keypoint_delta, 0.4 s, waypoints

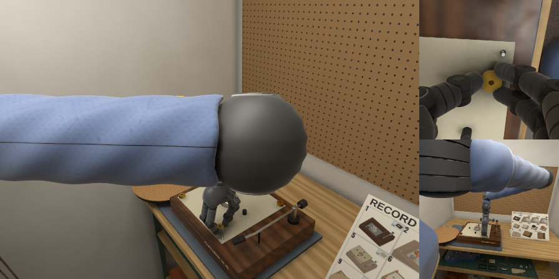R 4 675 686, 0 100 0, -83 0 -56, 11, tips 0 -18 176, 15 15 178, -15 16 178. Base. Camera 796, -2 47 88, 100 5 0

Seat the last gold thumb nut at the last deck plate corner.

R497495480490499493509499506t500512495i500490497m500489496 B500500500
